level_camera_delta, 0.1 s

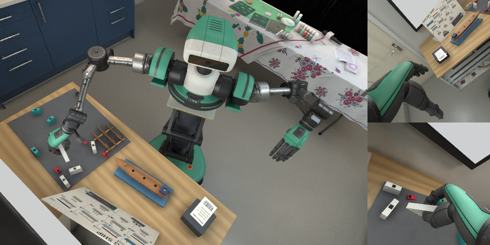R -395 1032 497, -1 100 -1, -86 -1 -51, 12, tips 15 33 124, 24 60 125, 6 61 125, -10 42 56, -22 41 51. L 557 782 472, 0 100 0, 70 -1 72, 96, tips 15 12 123, 21 -106 124, 4 -106 125, -13 -107 122, -28 -104 102. Base. Camera 1146, 14 81 57, 98 -17 0

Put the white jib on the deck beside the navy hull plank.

R500468500500500500488t501513496i499492498m500494498r500500500l501499501 L500500500 B500500500
